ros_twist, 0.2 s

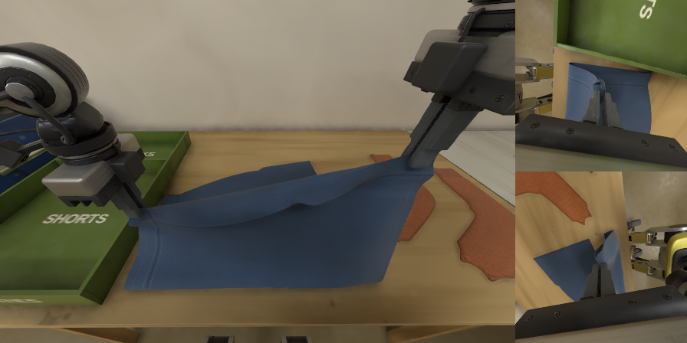R 302 -201 1058, 0 0 -100, -100 -1 0, 2. L 320 221 930, 0 0 -100, 100 1 0, 7. Base. Head 0 40. Camera 125 0 1181, 76 0 -65, 0 -100 0

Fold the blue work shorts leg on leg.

right_twist: {linear: {x: 0.074, y: 0.008, z: -0.016}, angular: {x: 0.00, y: 0.01, z: 0.04}}
right_gripper: {position: 0.003}
left_twist: {linear: {x: 0.015, y: 0.009, z: -0.005}, angular: {x: -0.01, y: 0.00, z: 0.04}}
left_gripper: {position: 0.005}
cmd_vel: {linear: {x: 0.000, y: 0.000}, angular: {z: 0.00}}
head: {pan: 0.00, tilt: 0.00}
